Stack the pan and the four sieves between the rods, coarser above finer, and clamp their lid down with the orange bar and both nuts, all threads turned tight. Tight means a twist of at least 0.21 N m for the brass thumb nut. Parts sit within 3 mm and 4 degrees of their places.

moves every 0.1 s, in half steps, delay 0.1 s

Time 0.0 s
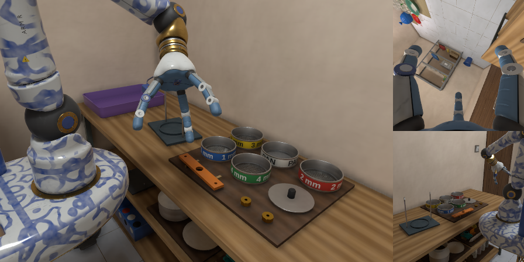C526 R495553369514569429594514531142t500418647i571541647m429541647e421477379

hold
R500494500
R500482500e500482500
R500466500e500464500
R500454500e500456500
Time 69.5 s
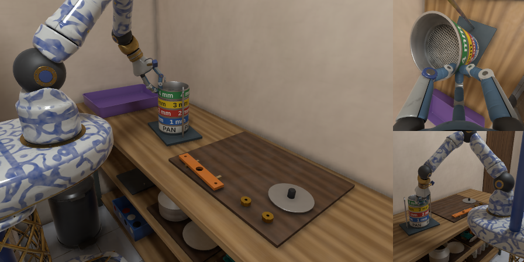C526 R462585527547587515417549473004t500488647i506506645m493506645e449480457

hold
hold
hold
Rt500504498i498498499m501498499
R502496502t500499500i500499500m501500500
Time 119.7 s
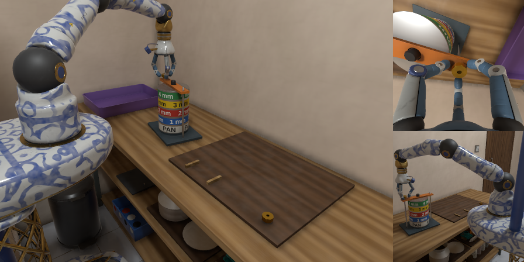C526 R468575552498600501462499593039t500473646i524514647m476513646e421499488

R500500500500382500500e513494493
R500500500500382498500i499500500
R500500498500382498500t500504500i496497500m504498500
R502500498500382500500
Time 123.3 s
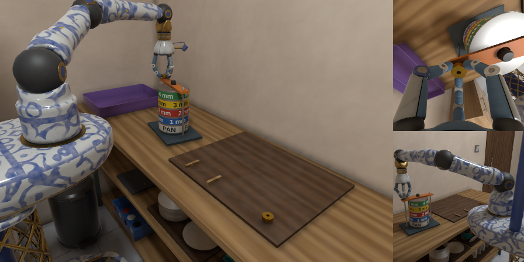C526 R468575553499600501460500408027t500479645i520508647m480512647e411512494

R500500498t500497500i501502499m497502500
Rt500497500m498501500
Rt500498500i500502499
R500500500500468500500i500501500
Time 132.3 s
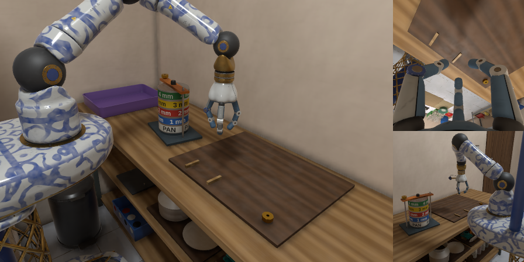C526 R524592446499600500578501437043t500470646i526515647m475515646e453492467

R553552399498464500500e575538450
R551552400500462500500e573540440
R552552397500462500500e570542433
R551550400500462500500e565546429
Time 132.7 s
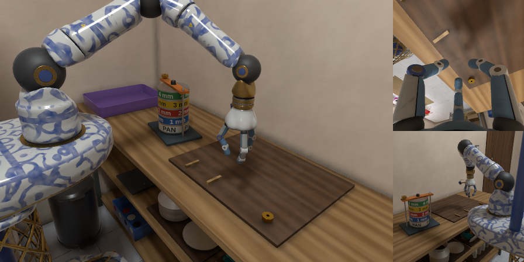C526 R536603424499600500592501461043t500470646i526515647m475515646e470500455

R550550404500464498500e559550429
R549548408500466498500e551552428
R541540422500470500500e542550434
R532532438500476500500
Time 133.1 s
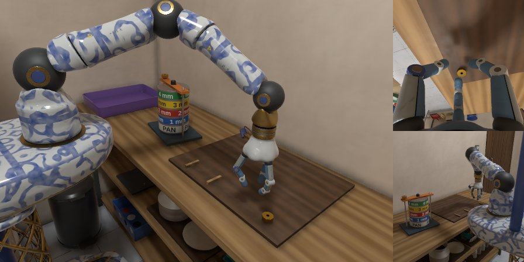C526 R546614403499600500599501487043t500470646i526515647m475515646e483511439

R522524457500482498500
R515514472500490498500
R507506486500496498500
hold
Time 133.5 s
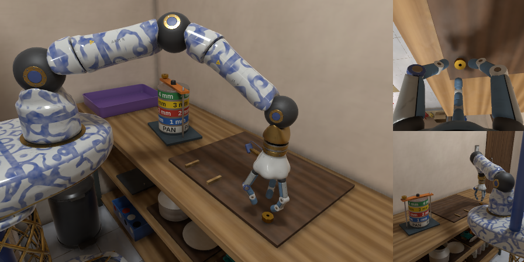C526 R551619394499600500600501498043t500470646i526515647m475515646e488518430

hold
hold
hold
R504508499
R505518497500498500500
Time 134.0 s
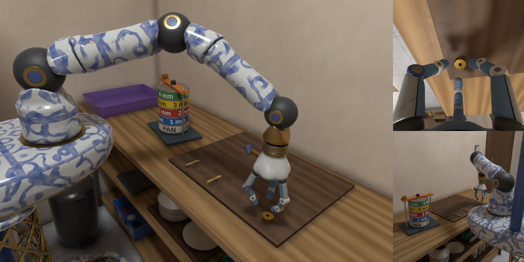C526 R551619394500600500600500498043t500470646i526515647m475515646e488518429

R509530494
R511536494
R507534496
R502530498
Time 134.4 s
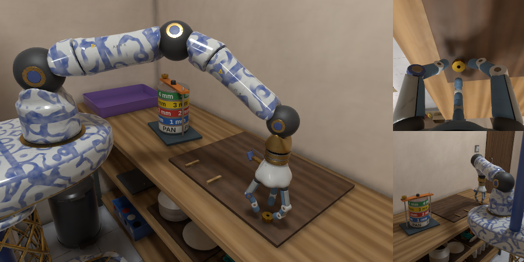C526 R553625393500600500600500499043t500470646i526515647m475515646e490524427

R500522500
R500516500
hold
hold
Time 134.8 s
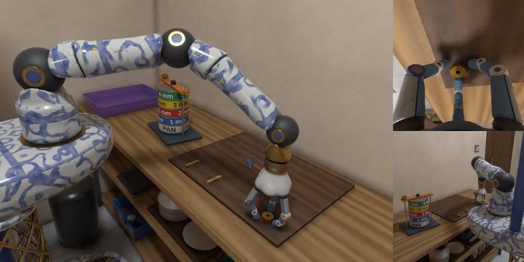C526 R553630393500600500600500499043t500470646i526515647m475515646e491527426

Rt500503500i497498500m502499500
Rt500508500i492495500m507496500
Rt500504500i497498499m502499500
Rt500506498i492495497m508495497
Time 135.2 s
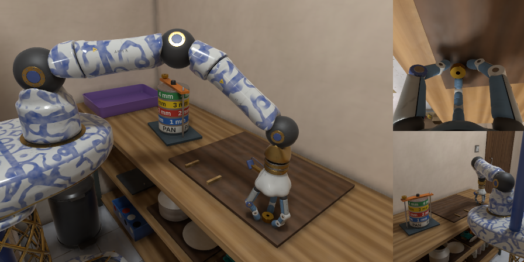C526 R553630393500600500600500499035t500475647i522513647m478513647e491527426

Rt500502500i498499500m501499500
Rt500504501i497498501m503498501
R500500502t500499501i501500501m499500501
Rt500505497i493496496m508495496
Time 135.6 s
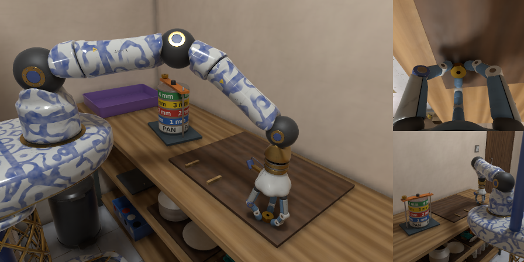C526 R553630393500600500600500499029t500478647i519511647m480512647e491527426

Rt500509495i487493493m514493493
Rt500507496i491495495m509495495
R500498500t500507497i489494495m510495495
R500488500t500509496i487493493m513493494
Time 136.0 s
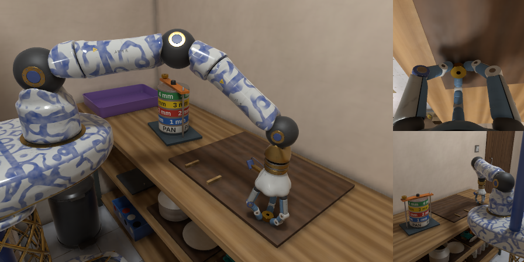C526 R553630393500600500600500499025t500479645i518510645m482510645e491527426

R498476500t500510496i486492492m514493493
R497462505i485492492
R496456509t500511495
R495464507t500513494i483490490m517491491
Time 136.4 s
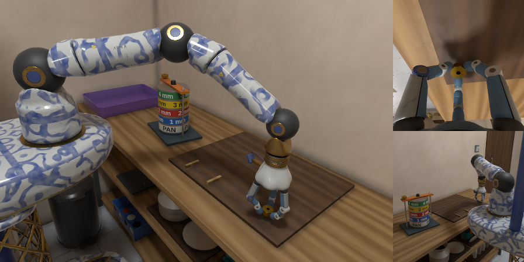C526 R553624394500600500600500499025t500479645i517510645m482510645e490524427

R497478505t500514493i481489489m519490489
R498488502t500515493i480488488m520489488
Rm520490489
hold
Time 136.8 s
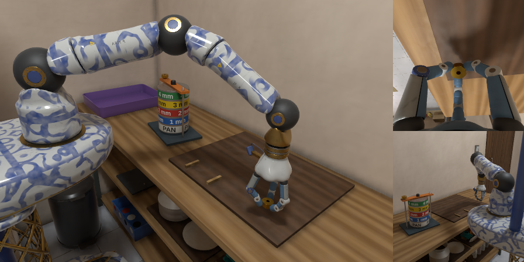C526 R552620395500600500600500499024t500480645i517509645m482509645e489520428

Ri479489488
hold
R495492507500494500500
R491482518500486500500e492484520
R482470532500474500500
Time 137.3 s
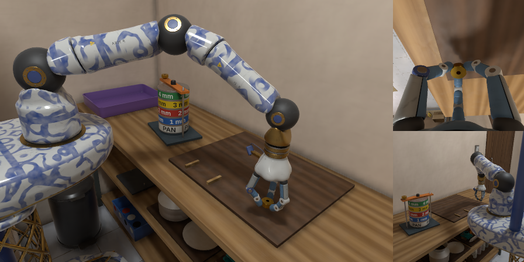C526 R552619395500600500600500501024t500480645i517509645m482510645e488519429

R475458546500462500500
R468442562500450502500
R462432573498442502500
R457428580498438502500
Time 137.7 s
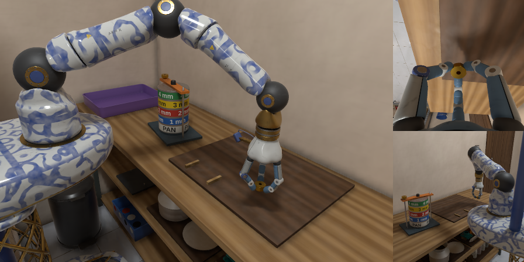C526 R547611405501600500596499528024t500480645i517509645m482510645e483508436

R456426583500434502500
R456424583500432502500
R456424583500432502500e436434525
R454424585500434502500
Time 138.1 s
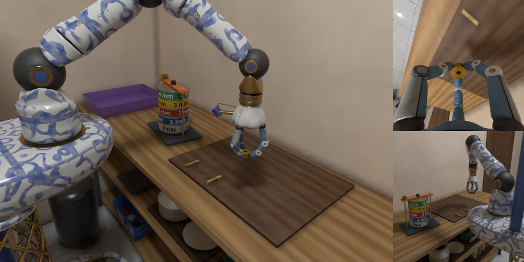C526 R537595423501600500571499570024t500480645i517509645m482510645e470491443

R455426587500434502500
R453430589500432502500
R451436592500432502500
R450444596498434502500
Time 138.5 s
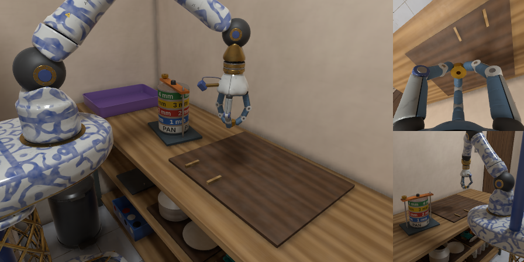C526 R527579442501600501528499596024t500480645i517509645m482510645e455478446

R449452598498434502500
R447460601500432502500
R446466603502434502500
R446476605500434502500e468492515
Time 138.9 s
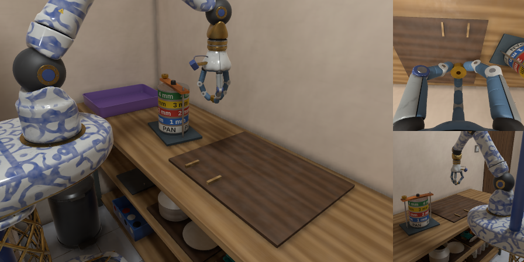C526 R516568463501600501477499597024t500480645i517509645m482510645e444471446

R446484605500434502500e474500522
R444492605500434502500
R442498606500434502500
R446502603502436502500
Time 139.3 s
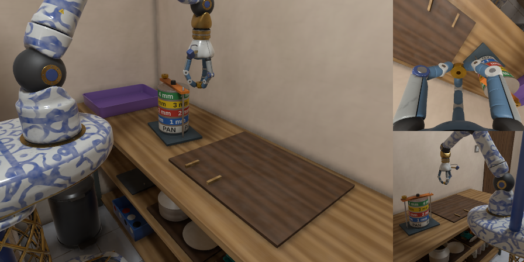C526 R504565485499600501433499574024t500480645i517509645m482510645e438470450

R450506594502440502500
R457504578500452502500
R467502560500462500500
R479502539502474500500
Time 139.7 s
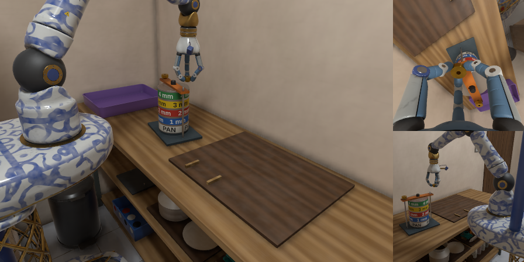C526 R493565505498600501408498539024t500480645i517509645m482510645e437473456

R488500521502486500500
R494500509
hold
Ri479488487m520491489
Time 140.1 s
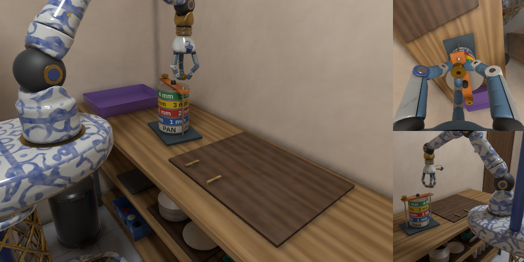C526 R489566511498600501403498526024t500480645i517510645m482510645e437474458

hold
R500500500
R500504500
R500508500
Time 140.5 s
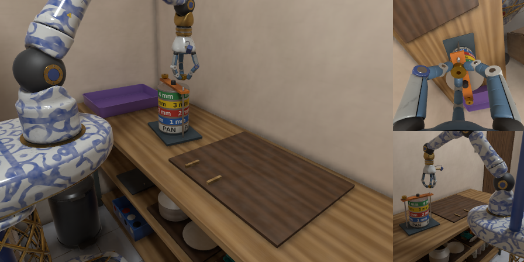C526 R489566512498600501404498526024t500480645i517509645m483510645e437474458

R500510498
R502510500
R502510500
R500510500
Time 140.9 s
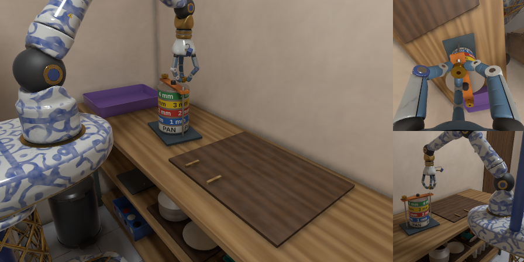C526 R490568511498600501404498526024t500480645i517509645m483510645e437475458

R500510500
R500510500
R500512500
R500512498
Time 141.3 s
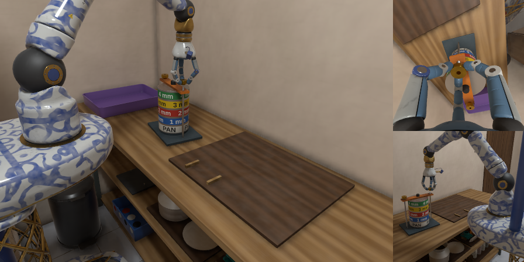C526 R490571512498600501404498526024t500480645i517509645m483510645e438475459

R500510498
R500508500
R500508500
R500510500
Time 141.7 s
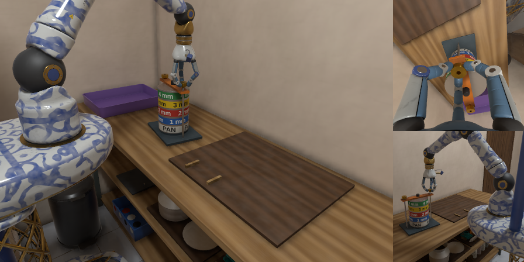C526 R490573511498600501404498526024t500480645i517509645m483510645e438476460

R500510498
R502508498
hold
hold
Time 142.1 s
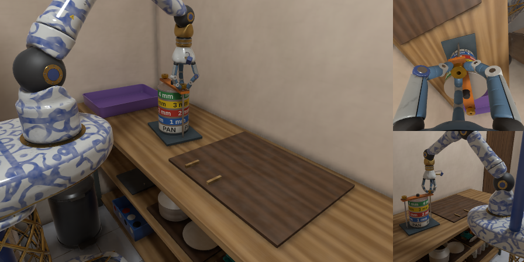C526 R489575512498600501404498526024t500480645i517510645m482510645e439477460

hold
R502498498498546500500e486502513
R502498498498594500500
R500498498500612500500
R499498496500614500500
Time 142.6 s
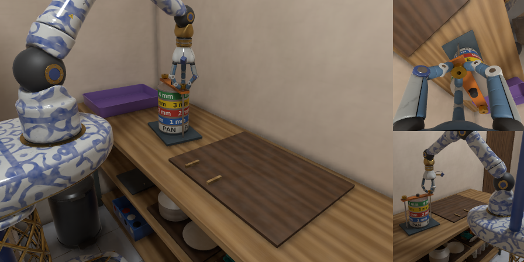C526 R489575512498600501418498557024t500480645i517510645m483511645e437477463

R499498496500614500500
R499498496500614500500e474508522
R499498496500614500500
R500498498498614500500
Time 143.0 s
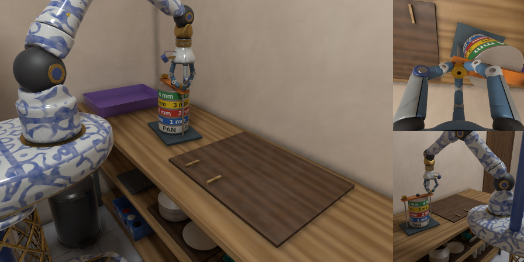C526 R489575511498600501488498599024t500481645i518510645m483511645e432478466

R500496498498614500500t501513494i477488486
R498496498500614500500
R498496498502614500500t501513494m518489490e476512521
R498496498500614500500
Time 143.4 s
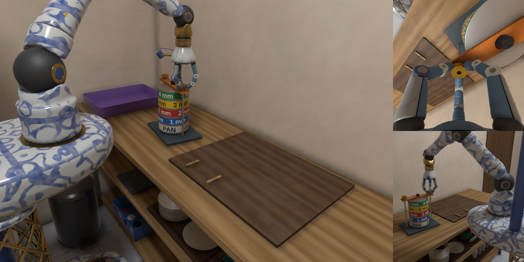C526 R489576511499600501567500574024t500480645i518510645m483511645e428480471

R498496498500614500500
R500496498500614500500
R500496498500614500500e477520525
R498496500500612500500
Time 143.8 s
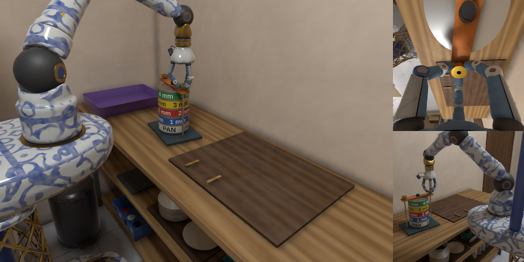C526 R489576512498600501600502498024t500480645i518510645m483511645e423484475

R498496500502612500500
R498496500502614500500
R498494500500614500500e479526525
R500494500500612500500
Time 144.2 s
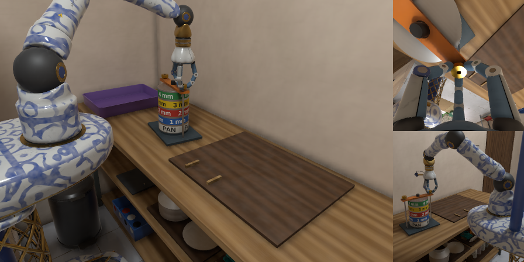C526 R489576512498600501565502424024t500480645i518509645m483510645e419488480

R500496500500612500500
R500496500500614500500t501511495i482491490m514492493
R500496500500614498500t500504498i494497497m505497498e484530520
R498494500500604498500t500499500i501500500m500501500
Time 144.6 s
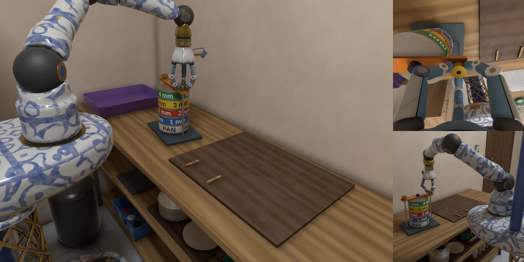C526 R489576512498600501485501401024t500480645i518509645m483510645e416494485

R498496500500564500500t500499500i501501500m499501500
R500498498500524500500t500498500i500501500m498501500
Rt500498500i500501500m497501500
hold
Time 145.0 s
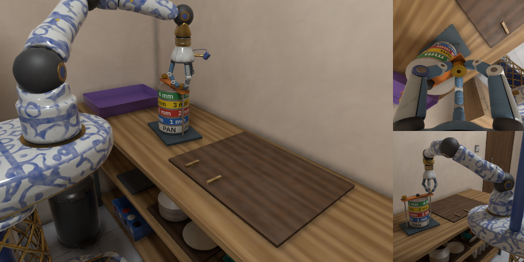C526 R489575512498600501439500421029t500477646i521510646m482512645e414498487

R500500500500492500500i501501500
R500500500500454500500
R502500500500412500500e510482488
R502498498500392500500t500499500i501501500m499501500
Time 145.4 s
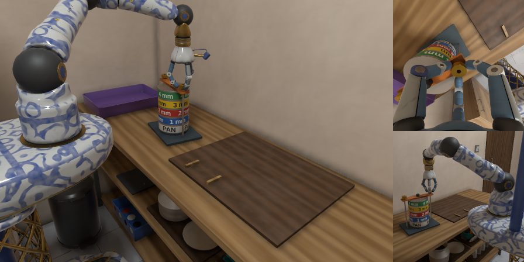C526 R489576512499600501451500413032t500476646i521511646m480512645e414497487

R502498498500390500500t500498500i502502500m498501500
R500500500500390500500t500497501m497501501e515476483
R500500500498390500500
R500500500498388500500i501501501
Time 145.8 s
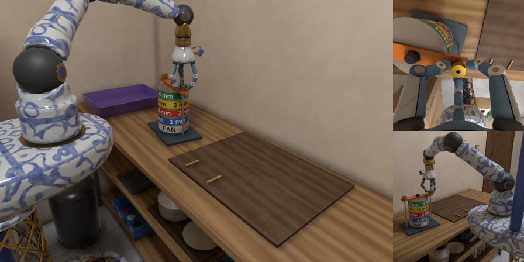C526 R490575512498600501530502405035t500474646i523513646m478513646e417491483

R502498498500388500500
R502500498500390500500e516478478
R500500500500390500500
R500500500500390500500
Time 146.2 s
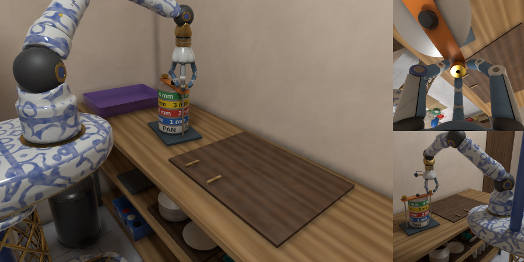C526 R490575511499600501591501459038t500473647i524514647m477513646e421486478

R502498500500390500500e518484480
R502500500500390500500
R500502500500390500500
R500500498500390500500
